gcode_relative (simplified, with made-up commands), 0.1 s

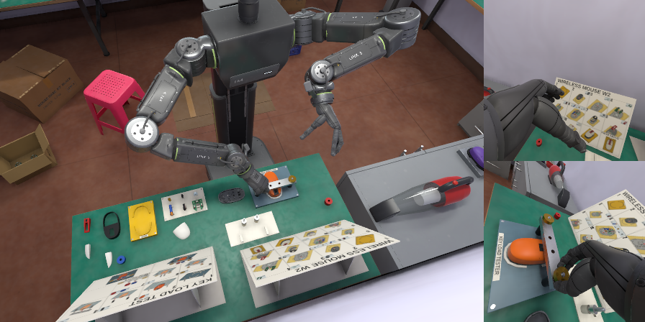R 446 -110 80, -1 0 -100, 75 66 -1, 21, tips 9 21 104, 20 53 105, 5 56 105, -8 34 51, -18 33 46. L 502 36 371, 42 -62 -66, -85 -53 -5, 81, tips 13 10 103, 18 -89 104, 3 -89 105, -11 -90 102, -24 -88 86. Base. Camera 823 -335 1028, -46 19 -87, 37 93 0

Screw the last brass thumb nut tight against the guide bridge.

T1 G91 G1 X0.3 Y0.1 Z0.2 A0.2 B-0.2 C-3.8 S5.5
T1 M100 (ring) 0.1 -0.1 -1.4
T1 M100 (little) -0.1 0.0 -0.9
T2 G91 G1 X-0.1 Y0.5 Z0.0
